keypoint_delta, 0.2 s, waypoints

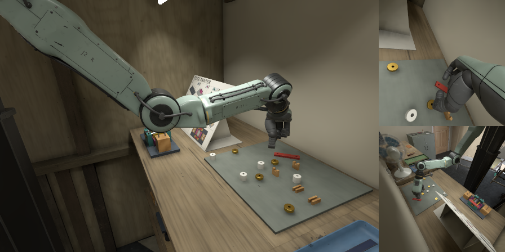R 292 380 723, 4 100 -8, 48 5 88, 21, tips 22 28 128, 23 84 130, 8 53 89, -13 48 80. Base. Camera 1277, -2 37 93, 100 7 0

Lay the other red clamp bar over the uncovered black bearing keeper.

R524511508507500496509499505t500500501i500500500m500500500r500500500 B500500500
